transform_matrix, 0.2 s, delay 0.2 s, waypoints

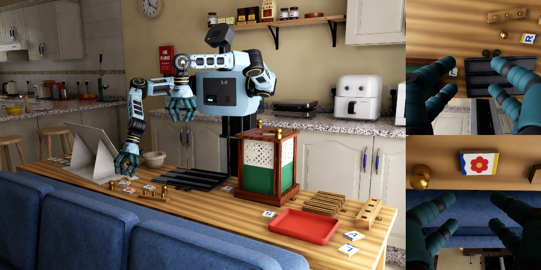R 616 -211 86, 45 0 -89, 1 100 1, 38, tips 18 -28 131, 19 27 131, -19 27 131, -19 -27 131. L 562 84 341, 0 0 -100, 0 -100 0, 38, tips 19 27 131, 19 -27 131, -19 -27 131, -19 27 131. Base. Camera 1680 906 556, -82 -53 -20, -54 84 -2
right matrix: -0.894 0.007 0.449 0.616 0.010 1.000 0.004 -0.211 -0.449 0.008 -0.894 0.086; gripper: 0.038; thumb: 0.018 -0.028 0.131; index: 0.019 0.027 0.131; middle: -0.019 0.027 0.131; ring: -0.019 -0.027 0.131
left matrix: 1.000 -0.003 -0.002 0.562 -0.003 -1.000 -0.002 0.084 -0.002 0.002 -1.000 0.341; gripper: 0.038; thumb: 0.019 0.027 0.131; index: 0.019 -0.027 0.131; middle: -0.019 -0.027 0.131; ring: -0.019 0.027 0.131
base: 0.000 0.000 0.000

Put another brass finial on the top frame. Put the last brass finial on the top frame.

right matrix: -0.893 0.007 0.449 0.616 0.009 1.000 0.001 -0.210 -0.449 0.005 -0.893 0.087; middle: -0.019 0.026 0.131
left matrix: 1.000 -0.003 -0.006 0.562 -0.003 -1.000 -0.004 0.085 -0.006 0.004 -1.000 0.341; thumb: 0.019 0.028 0.131; index: 0.019 -0.029 0.131
base: 0.011 -0.032 -0.035
